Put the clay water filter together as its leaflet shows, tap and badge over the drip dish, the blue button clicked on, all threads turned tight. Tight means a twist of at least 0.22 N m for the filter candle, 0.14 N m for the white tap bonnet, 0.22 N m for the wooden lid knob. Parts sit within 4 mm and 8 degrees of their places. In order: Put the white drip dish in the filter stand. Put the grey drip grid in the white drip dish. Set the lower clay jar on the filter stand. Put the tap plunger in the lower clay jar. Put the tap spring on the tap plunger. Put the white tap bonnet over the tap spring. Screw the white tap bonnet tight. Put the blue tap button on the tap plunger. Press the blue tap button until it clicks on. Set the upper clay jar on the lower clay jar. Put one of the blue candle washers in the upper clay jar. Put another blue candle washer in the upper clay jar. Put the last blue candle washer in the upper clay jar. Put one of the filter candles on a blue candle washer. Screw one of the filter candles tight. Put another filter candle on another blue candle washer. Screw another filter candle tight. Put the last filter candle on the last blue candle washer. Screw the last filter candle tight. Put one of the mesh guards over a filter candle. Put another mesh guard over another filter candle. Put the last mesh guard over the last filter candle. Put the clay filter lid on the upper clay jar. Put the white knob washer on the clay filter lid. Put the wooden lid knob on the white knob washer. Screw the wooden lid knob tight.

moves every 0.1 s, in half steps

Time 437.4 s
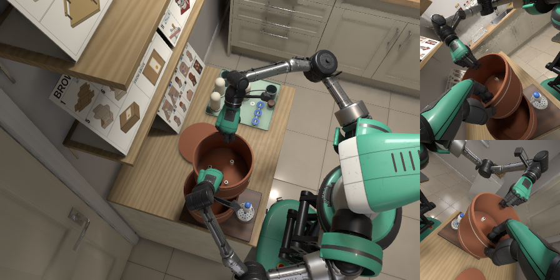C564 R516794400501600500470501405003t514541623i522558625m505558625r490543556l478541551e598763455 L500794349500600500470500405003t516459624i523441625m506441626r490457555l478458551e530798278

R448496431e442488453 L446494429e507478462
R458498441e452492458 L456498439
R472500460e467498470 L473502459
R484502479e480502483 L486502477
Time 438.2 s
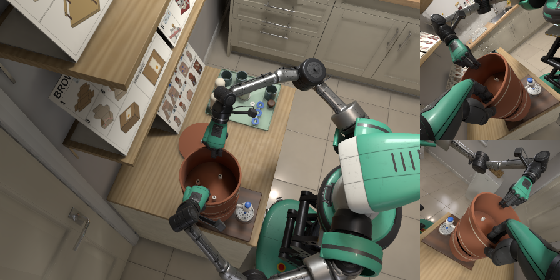C564 R506796388501600500470500405003t514541623i522559625m505558625r490543556l478541551e586762445 L491796338500600500470500405003t516459624i523441625m506441626r490457555l478458551e531795271

hold
hold
hold
hold
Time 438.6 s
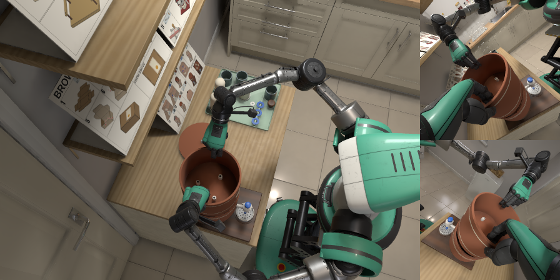C564 R506797388501600500470500405003t514541623i522559625m505558625r490543556l478541551e586762445 L491796338500600500470500405003t516459624i523441625m506441626r490457555l478458551e531795271

Rt502526487i499485493m500485492
hold
Lt501472485m499515492
hold
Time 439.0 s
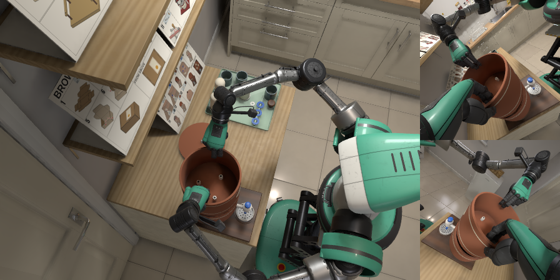C564 R506797388501600500470500405003t515540623i524558625m506558625r490543556l478541551e586762445 L491796338500600500470500405003t515459624i523441625m507441626r490457555l478458551e531795271

hold
R508492500500502500500 L503492500
R510494501 L503492503499502501500
R511494500499504501500 L503492503499504501500
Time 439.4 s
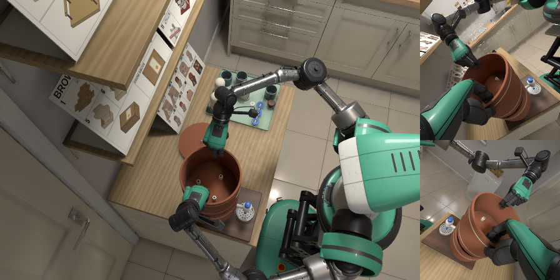C564 R507797388501600500469500405003t515540623i524558625m506558625r490543556l478541551e587762446 L490796338500600500469500405003t515459624i523441625m507441626r490457555l478458551e531795272

R511496500499504501500 L503494503499506501500
R508498500 L504496501500504500500
R506500500 L504500499
R504502499 L504502499
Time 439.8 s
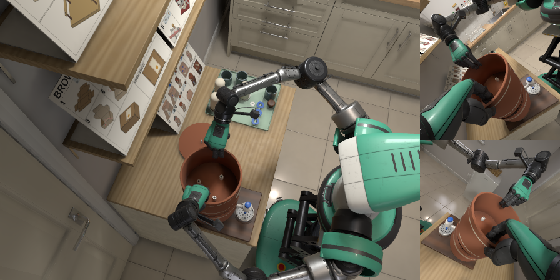C564 R508798388500600499467500406003t515540623i524558625m506558625r490543556l478541551e588763447 L490797339500600499467499406003t515459624i523441625m507441626r490457555l478458551e531795273

R504504499 L503504497
R506504500 L504502499
R506502500 L504502499
R506502500 L504502499
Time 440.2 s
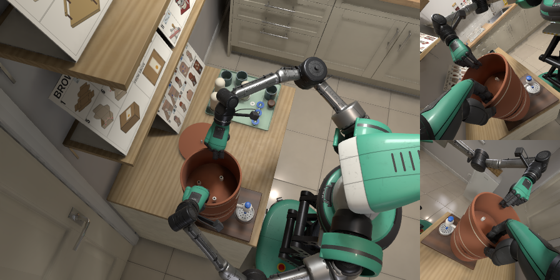C564 R508800388500600499467500406003t515540623i524558625m506558625r490543556l478541551e588764448 L490799339500600499467499406003t515459624i523441625m507441626r490457555l478458551e531796272

R506502500 L504504499
R506502500 L504504499
R504502499e500500500 L504502499
R506504500e500498500 L504502499
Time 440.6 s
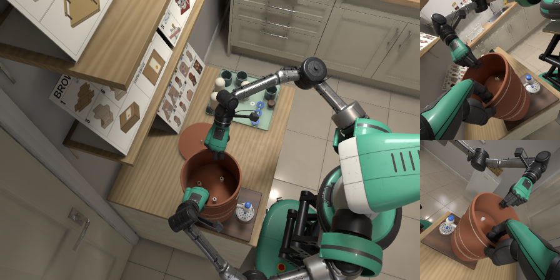C564 R508802388500600499467500406003t515540623i524558625m506558625r490543556l478541551e588764448 L490802339500600499467499406003t515459624i523441625m507441626r490457555l478458551e532798271

R506504500e506498503 L507502499
R506502500e503502503 L507502499
R506502500e501500501 L507502499
hold
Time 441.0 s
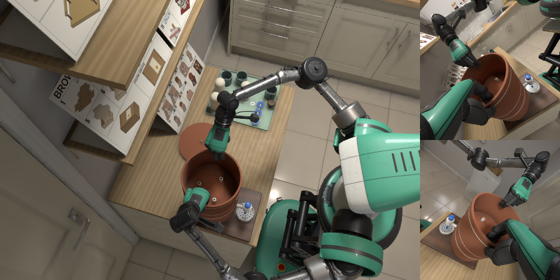C564 R508804388500600499467499406003t515540623i524558625m506558625r490543556l478541551e588764448 L491803338500600500467500406003t515460624i523441625m507442625r490457555l478458551e532799270

hold
hold
hold
R500492500 L500492500
hold
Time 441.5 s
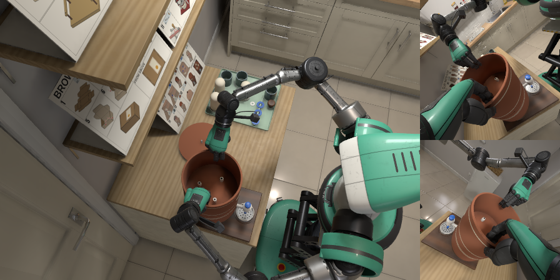C564 R508804388500600500467500406003t515540623i524558625m506558625r490543556l478541551e588764448 L491803339500600499467499406003t515460624i523441625m507442625r490457555l478458551e532799271

hold
hold
L504494499
R503492500 L503492500
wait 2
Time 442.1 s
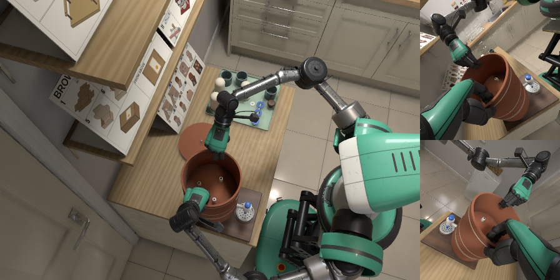C564 R508804388500600500467500406003t515540623i524558625m506558625r490543556l478541551e588764448 L491803339500600499467499406003t515460624i523441625m507442625r490457555l478458551e532799271

R504492499t502526487 L504492499
hold
R504500499t501515494i498491497m500492496 L504500499t500484494i499508498m499509496
R506504500t500502500i500499500m500499500 L504502499500498500500t500498500i500501500m500501500
R506506500t500499500i500501500m500501500 L504504499t500501500i500499500m500499500
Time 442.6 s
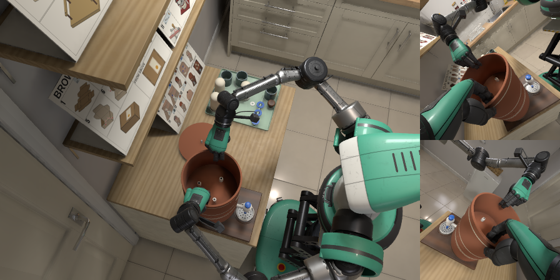C564 R508804388500600499467499406005t515539624i524559625m507559625r490543556l478541551e588764448 L491803339500600500468500405005t515461624i523441625m507441626r490457555l478458551e532799270

Rt500499500i500502500m499502500 L503504497500500500500t500501500i500498500m500498500
Rt500498500i500502500m500502500 Lt500501499i500498499m500498499
Rt500498500i500502500m500502500 Lt500502500i500497500m500498500
R500496500t500491500i500507500m500507500r500498502l500499502 L500496500t500510500i500492500m500493500r500501502l500501501
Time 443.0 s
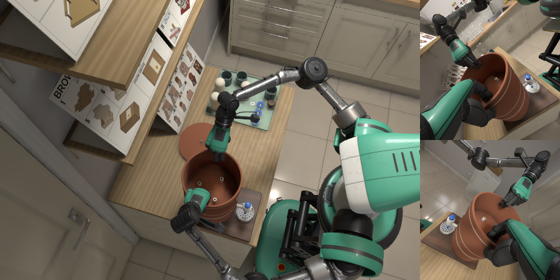C564 R508805388500600499467500406010t515537624i524562625m506561625r490542556l478541551e588765449 L491804338500600500467500406010t515463624i523437625m507438625r490457555l478458551e532799270

R501486499t500491500m500506500r500498506l500499503 L500486500r500502506l501502506
R501472499i500504500m500504500r500499505l501497504 L500472500i500496500m499497500r500502504l500501504
R501462499t500496500i499500500r500500503l501499505 L500462500t500503500i500501500r500503504l501501503
R500456500r500500502 L501460501r500502504l500500502
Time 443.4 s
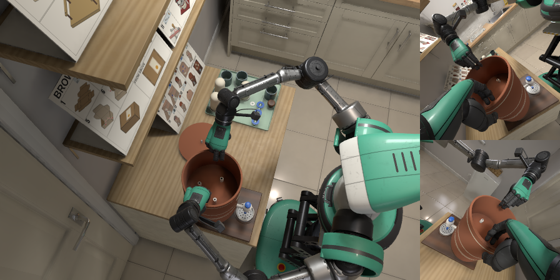C564 R509799388500600499467500406024t515528624i524567625m506567625r490541561l479539556e588763448 L491798338500600500467500406024t515472624i523432625m506434625r490460561l478460555e531797271

R500458500i500499500r500500502l500500503 L501464501e494472506
R500468500r500500502 L500476500t500501500e497478500
R501482499r500500502l500500502 Lr500500502l501500502
Rr500500502 L501496499
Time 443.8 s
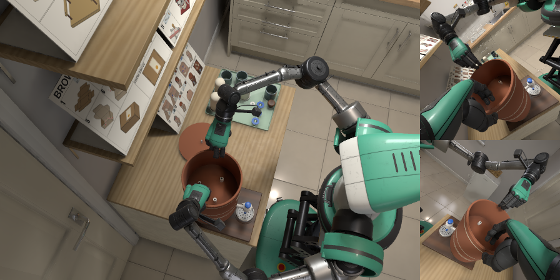C564 R509794388500600499467500405024t515527624i524566625m506567625r490541564l478539559e588761447 L491794338500600500467500406024t515472624i523433625m506434625r490461564l478460557e531793272

Rr500500502 Lr500499501
Lr500499501l500500501
Rt500499501i500502501
Rt500492502i499510502m499492495
R500500500t500478502i497524502m499479478
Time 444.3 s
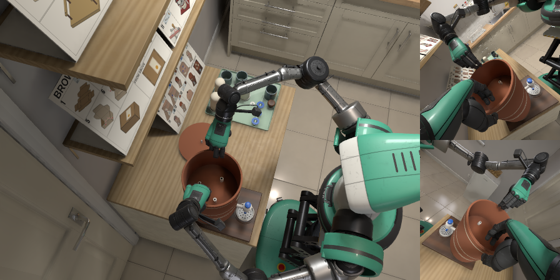C564 R509793388500600500467500406029t515523625i524573627m505561622r490541565l478539560e588761446 L491794338500600500467500406024t515473624i523433625m506434625r490460566l478460559e531793272

Rt500468500i496531500m500478462
Rt500469497i493528496m501487459
Ri493516496m501496476
Ri496506498m500499490
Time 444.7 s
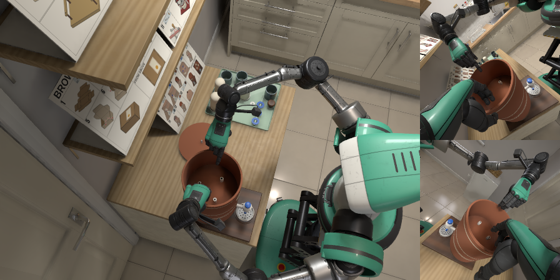C564 R509794388500600500467500406069t515489623i516604624m506543579r490541565l478539560e588761446 L491794338500600500467500406024t515473624i523433625m506434625r490460566l478460559e531793272

Rm500501495
hold
R501486501500506500500t500504501i499496501e506488500 L499492490504500501500
R503456506497516497500t500510501i499490501e513476499 L497478469513496504500
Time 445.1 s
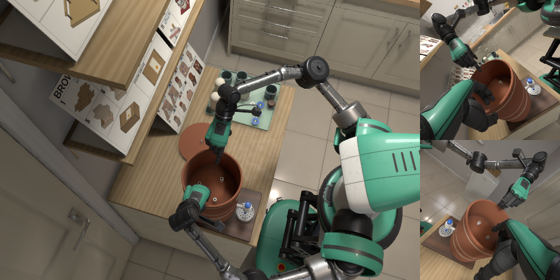C564 R509792388501600499465500406067t515490624i515601625m506544574r490541565l478539560e588761446 L491793337499600502467501405024t515473624i523433625m506434625r490460566l478460559e531793272

R508444517496526496500t500513501i500488501e524474507 L494468438521494507500
R521464533494532494500t500513500i500491499e540488525 L491474407524492507500
R531500551493534496500t500512500i500491499e557504545 L489482393524492507500
R538538566493532496500t500513500i500489500e568522557 L490492394523492506500
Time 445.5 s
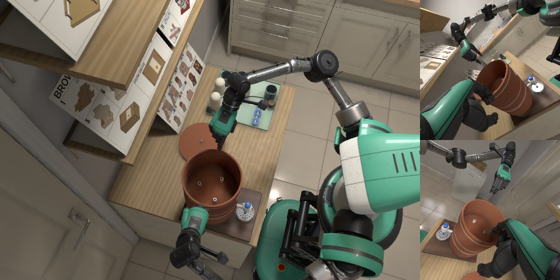C564 R513787396503600494445497417044t515507624i515587625m506544574r490541565l478539560e596758451 L489788319493598518472516405024t515473624i523433625m506434625r490460566l478460559e536796258

R541566575494528494500t500503500i500496500e574530557 L490494408520494506500
R541580572494526494500t501509500i501492500m500500499l501500499 L491498426517494506500
R540584568496524496500t500499500i500498500m500499500l501500500 L493498448513496504500
R540586568496524496500t500503500i500495500 L499500473
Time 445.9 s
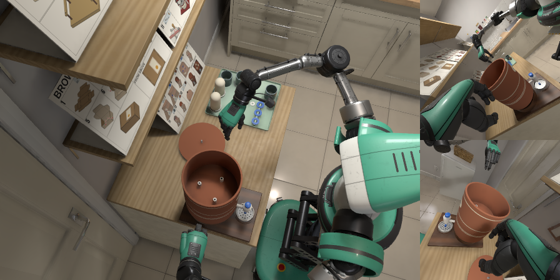C564 R521803410505599490430496428034t515513624i515580625m506543574r490541565l479539559e610765462 L487788306489595529475526407024t515473624i523433625m506434625r490460566l478460559e543798247

R540586568496524496500t500503500m500500501
R540586568496524496500i500497500
R538586566496524496500t500505500i500494500m500501500e568538520
R538584566496526496500t501516497i502483497m500500497r500500498l500500498e562536514
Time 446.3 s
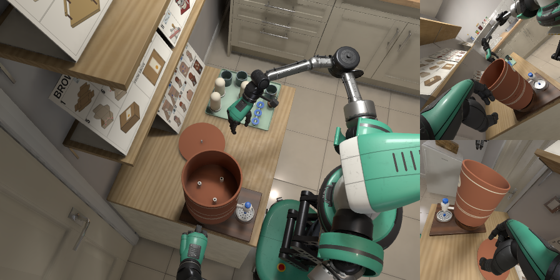C564 R528819422505599486420496440028t515517624i515576625m506544575r490541565l479539560e624775468 L487788306489595529475525407024t515473624i523433625m506434625r490460566l478460559e544798247

R538584566496526496500t499500500i500501500m500500499r500500501l500499500e564534510
R538584566496524496500t499496500m500500501l500500501e559538508 L499498499
R540584565496524496500l500500501e555536504
R540586568496524496500t500497500m500500501
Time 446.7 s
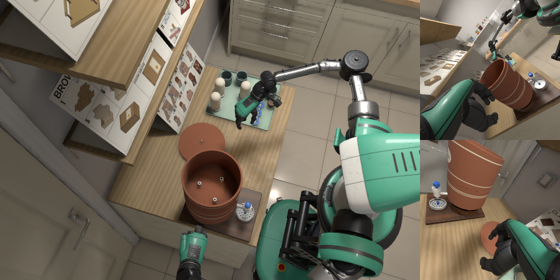C564 R537839438505598481410497457028t514517624i515577625m506544574r490541566l479539560e636782469 L487788306489595529475525407024t515473624i523433625m506434625r490460566l478460559e543798247

R540584568496524496500
R540586568496524496500
R540584565496524496500
R540584565496526496500
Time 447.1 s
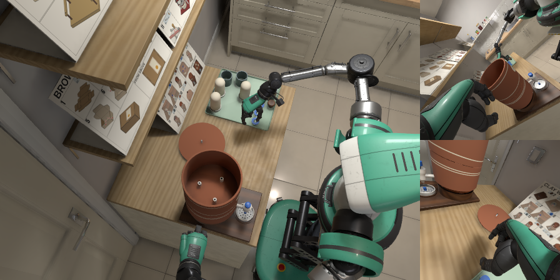C564 R544854450505597477404498471028t515517624i515577625m506544574r490541566l479539560e645788469 L487788306489595529475525407024t515473624i523433625m506434625r490460566l478460559e543798247

R538580564496524496500
R534574559497522497500
R527560549497518497500
R523548537499514499500
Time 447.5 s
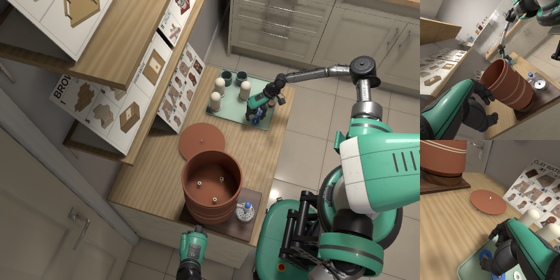C564 R550869461503596473401500487028t515517624i515577625m506544574r490541566l479539560e648790468 L487788306489595529475525407024t515473624i523433625m506434625r490460566l478460559e543798247

R516532524499510499500
R507514513
hold
hold
hold
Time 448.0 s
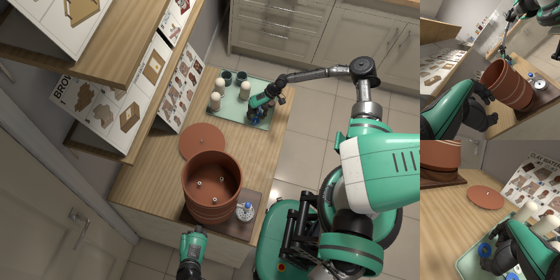C564 R552873465503596472400500491028t515517624i515577625m506544574r490541566l479539560e649790468 L487788306489595529475525407024t515473624i523433625m506434625r490460566l478460559e543798247

hold
R500502500
R499506499
R499508499
R499510499
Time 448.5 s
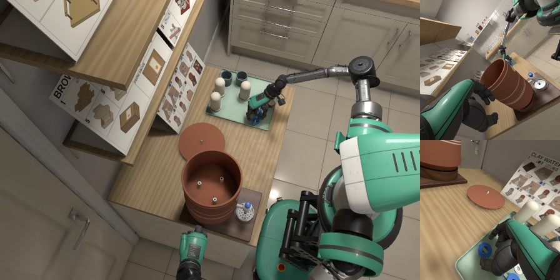C564 R552874465503596473400500491028t515517624i515577625m506544574r490541566l479539560e648790468 L487788306489595529475525407024t515473624i523433625m506434625r490460566l478460559e543798247

R500510500
R500510500
R499510499
R499510499
